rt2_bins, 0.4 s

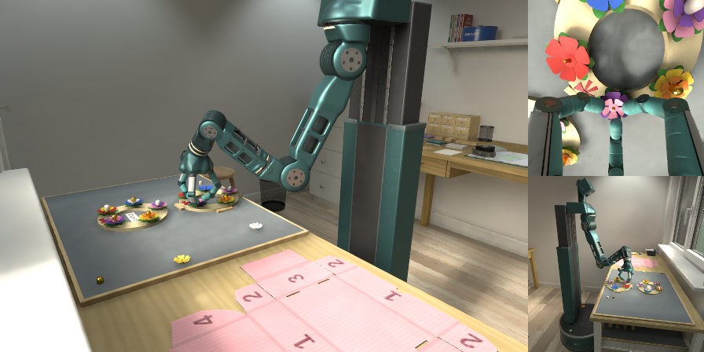R 431 -213 35, 0 0 -100, -31 95 0, 26, tips 0 -26 136, 16 9 136, -17 10 136. Base. Camera 892 741 416, -57 -77 -28, -81 59 0

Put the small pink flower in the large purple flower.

0 128 128 128 128 128 128 204 128 125 128 129 129 128 127 129 128 128 128 128
